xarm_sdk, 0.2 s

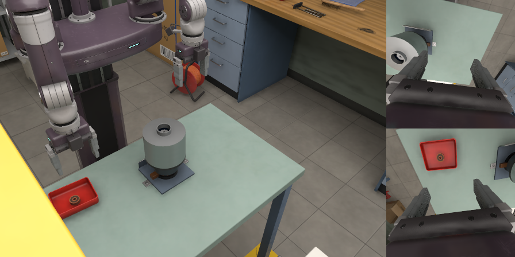R 359 -257 212, -1 1 -100, 1 100 1, 94. L 320 175 289, 0 -1 -100, 0 100 -1, 94. Base. Camera 1041 -424 886, -57 49 -66, 64 77 2
right.set_servo_cartesian([359.4, -256.8, 211.5, 179.6, -0.6, 179.2])
right.set_gripper_position(850)
left.set_servo_cartesian([320.2, 174.9, 289.4, -179.6, 0.1, -179.8])
left.set_gripper_position(849)
base.move(0.0, 0.0, 0.0)

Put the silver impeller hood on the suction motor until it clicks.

right.set_servo_cartesian([359.7, -256.9, 211.4, 179.6, -0.6, 179.2])
left.set_servo_cartesian([318.4, 178.1, 289.2, -180.1, -0.1, -179.8])
base.move(0.1, 0.1, 0.0)
